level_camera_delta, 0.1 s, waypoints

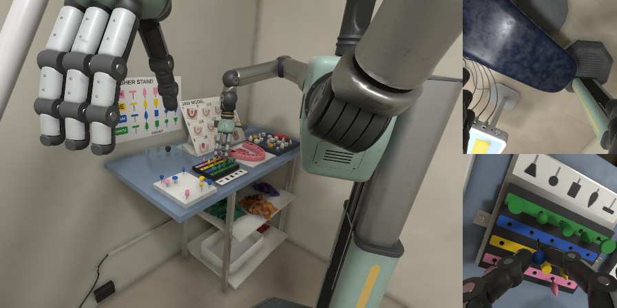R -1 417 1038, -1 99 -11, -19 -11 -98, 9, tips 0 -16 145, 23 85 142, 0 11 147, -23 84 142. L -95 62 249, 0 100 0, 25 0 97, 126, tips 0 76 145, 23 -74 147, 0 -74 147, -23 -74 147. Base. Camera 520, 3 39 92, 100 -7 0

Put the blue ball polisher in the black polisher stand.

R500513500500500500491t500506498i500499500m500491497r500499500 L499500499 B500500500
